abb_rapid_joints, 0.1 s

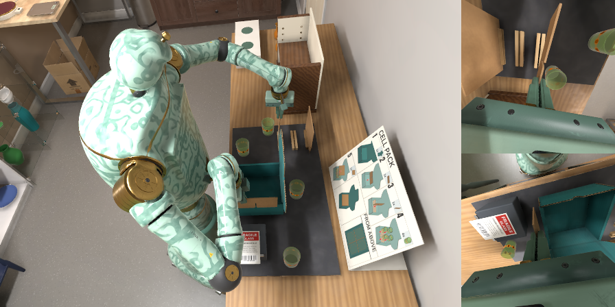R joints 48 37 -75 142 99 -139 -35, 273 -126 181, 20 0 -98, 0 100 0, 2. L joints 50 51 -61 102 100 -108 -18, 429 283 142, 1 -2 -100, -99 13 -1, 2. Torso joints 491. Base. Camera 351 -621 1158, -10 57 -81, 99 1 -12
T_ROB_R: MoveAbsJ [48.3,36.7,-75.2,141.7,98.6,-139.0,-35.3], vmax, fine, tool0;
T_ROB_R: g_MoveTo 1.9;
T_ROB_L: MoveAbsJ [50.5,51.4,-60.7,102.2,100.4,-108.4,-18.4], vmax, fine, tool0;
T_ROB_L: g_MoveTo 1.9;
Set_torso [490.7];
Set_base [0.0,0.0,0.0];

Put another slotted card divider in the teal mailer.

T_ROB_R: MoveAbsJ [48.3,36.8,-75.3,141.8,98.6,-139.1,-35.2], vmax, fine, tool0;
T_ROB_R: g_MoveTo 0.0;
T_ROB_L: MoveAbsJ [51.7,56.3,-61.2,113.2,104.9,-109.5,-8.9], vmax, fine, tool0;
T_ROB_L: g_MoveTo 0.2;
